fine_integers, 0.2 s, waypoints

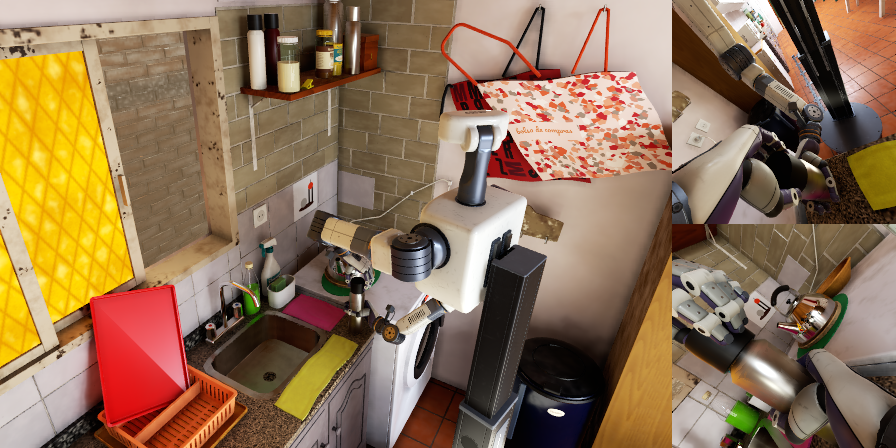R 516 -36 85, 82 57 4, 57 -82 0, 14, tips 15 22 121, 20 56 122, 7 47 123, -12 53 120, -27 73 109. L 479 -53 194, 1 0 -100, 90 44 0, 45, tips 15 -15 124, 21 -75 125, 4 -76 125, -13 -67 121, -28 -83 110. Base. Camera -470 1045 1211, 62 -64 -46, -71 -70 1
51592,-3630,8480,-18313,-5676,-19148,1410,1459,2232,12119,2026,5611,12246,659,4673,12299,-1235,5277,11983,-2733,7282,10922,47855,-5257,19354,16635,26585,20,4519,1550,-1519,12444,2070,-7494,12538,383,-7582,12524,-1270,-6718,12128,-2766,-8286,10977,0,0,0

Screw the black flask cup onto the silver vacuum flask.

51507,-3668,8526,-18448,-5728,-19027,46,1939,6437,10540,1988,3667,11451,549,3867,11863,-1209,5060,11914,-2715,7156,10927,47943,-5092,19258,20021,24163,185,3069,1750,-6218,10744,1993,-4701,11737,480,-5923,12024,-1219,-6331,12017,-2758,-8285,10976,-1,-4,5
